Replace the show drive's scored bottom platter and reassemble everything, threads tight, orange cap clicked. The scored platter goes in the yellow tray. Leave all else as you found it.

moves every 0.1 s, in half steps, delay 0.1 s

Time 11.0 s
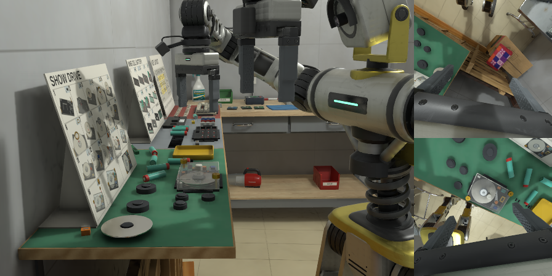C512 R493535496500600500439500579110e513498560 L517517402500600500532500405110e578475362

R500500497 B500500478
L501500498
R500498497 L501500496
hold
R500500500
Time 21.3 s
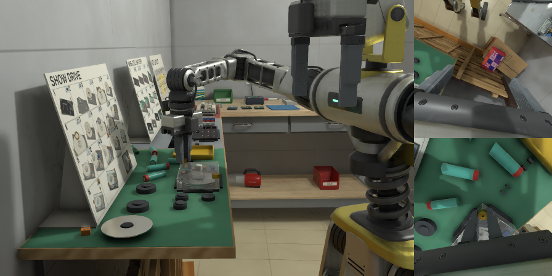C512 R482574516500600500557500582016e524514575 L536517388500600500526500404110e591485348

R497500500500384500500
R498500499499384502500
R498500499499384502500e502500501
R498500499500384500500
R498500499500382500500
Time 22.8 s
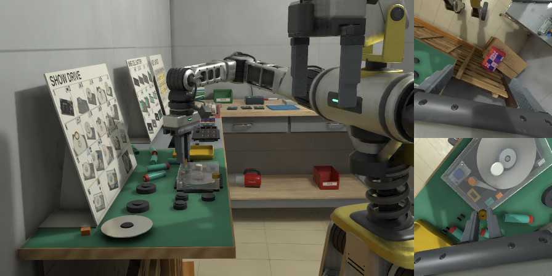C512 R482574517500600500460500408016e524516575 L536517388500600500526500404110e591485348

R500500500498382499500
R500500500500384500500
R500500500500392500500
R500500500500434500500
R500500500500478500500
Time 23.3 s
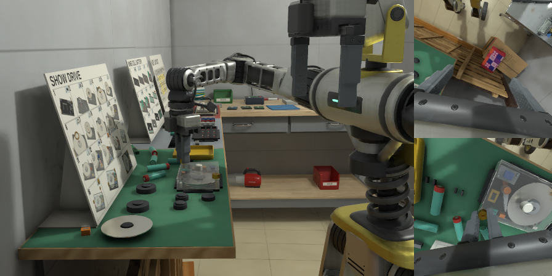C512 R482574516500600500563500422016e523517575 L536517388500600500526500404110e591485348

R500500500500496500500
hold
R500500500500508500511
R500500500500550500500e503494502
R500500500500594500500
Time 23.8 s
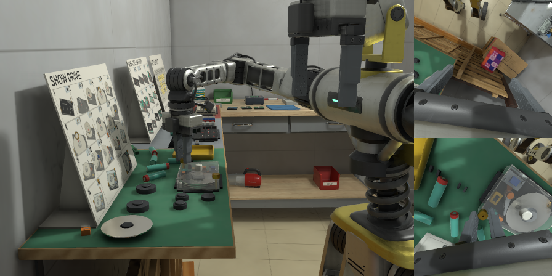C512 R482574516500600500569500428027e523517575 L536517388500600500526500404110e591485348

R500500500500612500500
R500500500500616500500
R500500500500616500500e500492497
R500500500500616500500
R500500500500618500500
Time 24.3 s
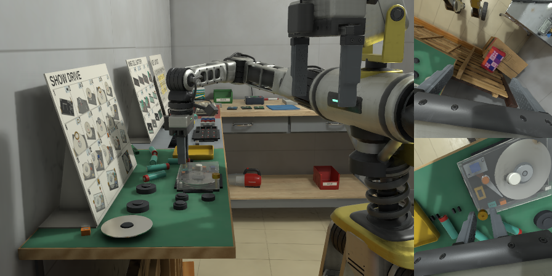C512 R482574517500600500475500403027e524516575 L536517388500600500526500404110e591485348

R500500500500618500500
R500500500500616500500e500494497
R500500500500616500500
R500500500500616500500
R500500500500616500500
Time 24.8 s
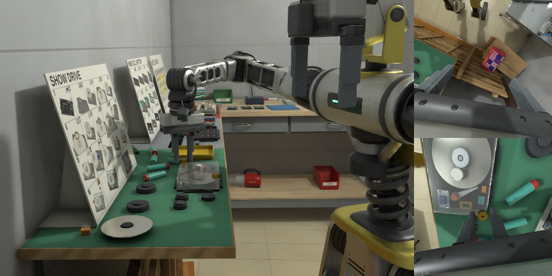C512 R482574516500600500402500480027e524515575 L536517388500600500526500404110e591485348

R500500500500616500500e502496501
R500500500500616500500
R500500500501616498500
R500500500501618498500e500496500
R500500500500618500500
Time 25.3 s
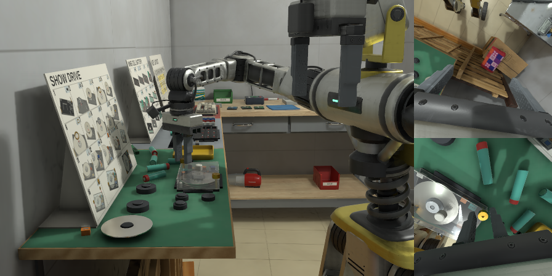C512 R482574516500600500438500579027e524515575 L536517388500600500526500404110e591485348

R500500500500616500500
R502500501500616500500e501494498
R500500500502616501500
R498500499502616501500
R500500500500616500500
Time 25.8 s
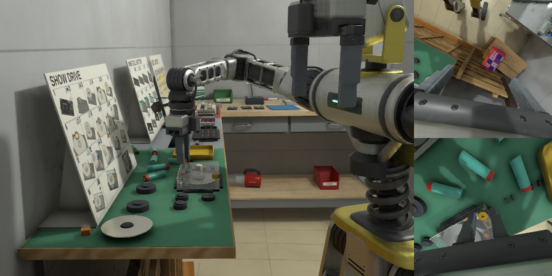C512 R482574517500600500544500590027e524514575 L536517388500600500526500404110e591485348

R500500500498618499500e502496501
R500500500500618500500
R500500500501616498500
R500500500501600498482e502494501
R500500500500518500500
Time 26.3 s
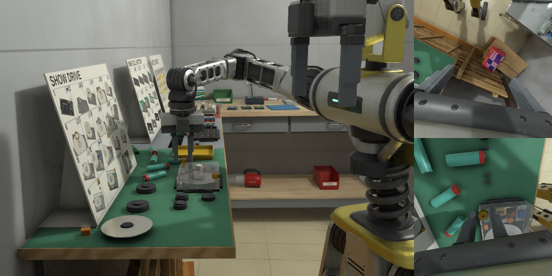C512 R482574516500600500600500500027e524514575 L536517388500600500526500404110e591485348

R500500500500430500500
R500500500500390500500
R500500500500382500500e502498501
R500500500500382500500
R500500500500384500500
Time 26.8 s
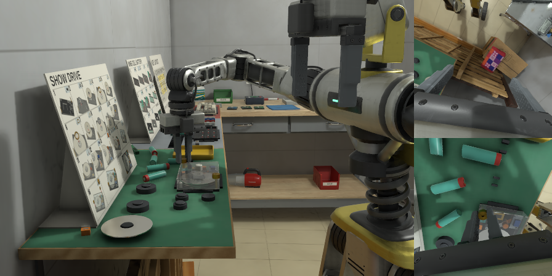C512 R482574516500600500587500549016e524513575 L536517388500600500526500404110e591485348

R499500502498384499500
R498500499498384499500e500500500
R498500499499384502500
R498500499499382502500
R498500499500382500500
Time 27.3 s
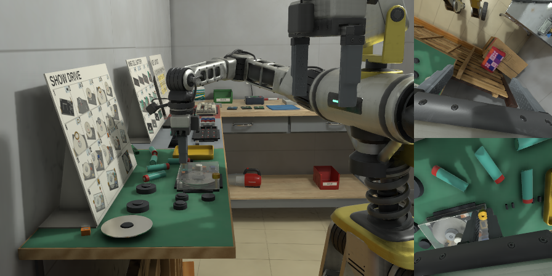C512 R482574517500600500494500600016e524514575 L536517388500600500526500404110e591485348

R498500499500384500500e500496500
R498500499499384502500
R498500499497384500500
R498500499498384499500
R498500499500382500500e500498500
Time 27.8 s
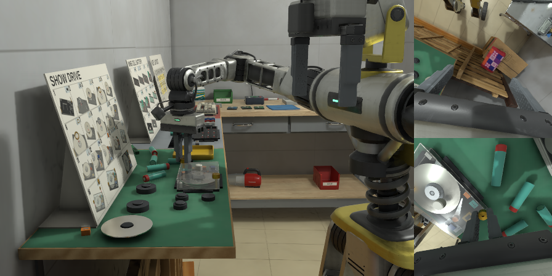C512 R482574517500600500408500539016e524515575 L536517388500600500526500404110e591485348

R498500499500382500500
R498500499500384500500
R498500499498384499500
R500500500498384499500
R500500500500384500500e502498501
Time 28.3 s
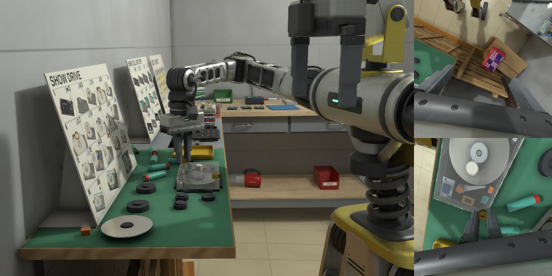C512 R482574517500600500425500434016e524516575 L536517388500600500526500404110e591485348

R500500500500382500500
R500500500500382500500
R500500500500384500500
R500500500500384500500e502498501
R500500500498392499500
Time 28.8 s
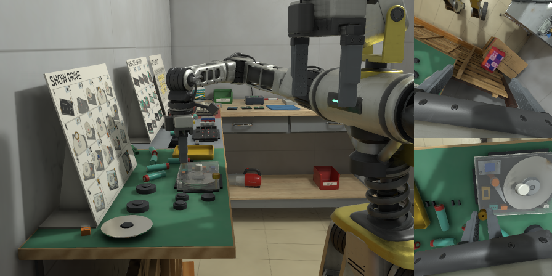C512 R482574517500600500515500401016e523517575 L536517388500600500526500404110e591485348

R500500500498432499500
hold
hold
R500500500500500500500
R500500500500508500511
